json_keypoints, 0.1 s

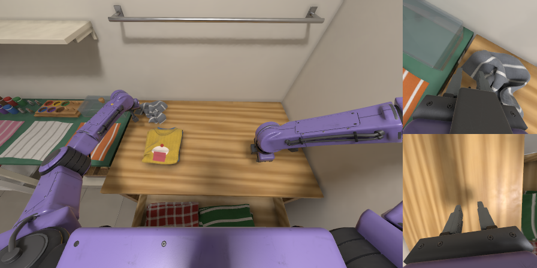R 401 -252 911, 20 -20 -96, -98 -3 -20, 36. L 739 404 862, 56 19 -80, 31 -95 0, 36. Base. Head 0 54. Camera 123 0 1461, 58 0 -81, 0 -100 0
{"right": {"points": [377.5, -228.2, 1026.6, 428.7, -250.9, 916.9, 373.9, -252.7, 905.9]}, "left": {"points": [671.5, 381.1, 958.4, 748.0, 377.2, 861.9, 730.5, 430.5, 862.1]}, "base": [0.0, 0.0, 0.000], "head": [0.001, 0.951]}

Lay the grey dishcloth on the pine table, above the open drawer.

{"right": {"points": [377.5, -228.5, 1026.5, 428.6, -251.2, 916.6, 373.8, -252.9, 905.7]}, "left": {"points": [691.0, 380.0, 939.3, 770.3, 383.7, 845.5, 750.2, 432.9, 845.5]}, "head": [0.003, 0.950]}
